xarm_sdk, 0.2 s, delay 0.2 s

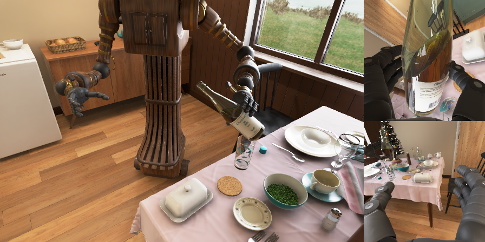R 641 -106 255, 50 86 2, 86 -50 -1, 110, tips 0 -65 145, 23 63 147, 0 63 147, -23 63 146. L 644 478 270, 98 -14 -11, -17 -59 -79, 71, tips 0 48 144, 23 -41 146, 0 -41 147, -23 -41 147. Camera 1393 387 715, -83 -13 -55, -17 99 2
right.set_servo_cartesian([641.3, -106.0, 255.4, -34.2, -88.8, -86.0])
right.set_gripper_position(744)
right.move_thumb(0.0, -65.3, 144.8)
right.move_index(23.0, 63.0, 146.7)
right.move_middle(0.0, 62.8, 147.2)
right.move_ring(-23.0, 63.0, 146.5)
left.set_servo_cartesian([644.2, 478.2, 270.4, -98.0, -36.9, -93.2])
left.set_gripper_position(479)
left.move_thumb(0.0, 47.7, 144.4)
left.move_index(23.0, -41.1, 146.3)
left.move_middle(0.0, -41.1, 146.6)
left.move_ring(-23.0, -40.9, 146.5)

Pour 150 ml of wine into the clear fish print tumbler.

right.set_servo_cartesian([640.4, -106.7, 256.0, -32.0, -88.7, -88.2])
right.set_gripper_position(748)
right.move_thumb(0.0, -65.1, 144.9)
right.move_index(23.0, 62.7, 146.4)
right.move_middle(0.0, 63.2, 147.1)
right.move_ring(-23.0, 62.8, 147.2)
left.set_servo_cartesian([621.2, 574.9, 251.6, -93.2, -28.3, -87.0])
left.set_gripper_position(378)
left.move_thumb(0.0, 9.5, 136.0)
left.move_index(23.0, -23.7, 144.2)
left.move_middle(0.0, -20.2, 143.4)
left.move_ring(-23.0, -21.0, 143.4)
